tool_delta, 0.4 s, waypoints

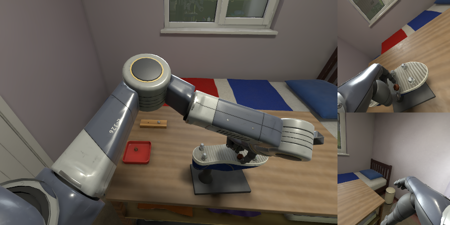R 563 262 -20, 15 79 60, 87 -39 30, 96, tips 15 -12 123, 21 106 124, 4 106 125, -13 107 122, -28 104 102. L 235 441 319, 0 100 0, 11 0 -99, 14, tips 14 -26 125, 15 -66 126, 7 -44 67, -10 -41 59, -22 -40 54. Base. Head 22 39. Camera 636, 0 63 78, 100 0 0

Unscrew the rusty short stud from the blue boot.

R500500500500500500500 L501500501499500598500t500500500i500500500m500500505r500502504l501501504
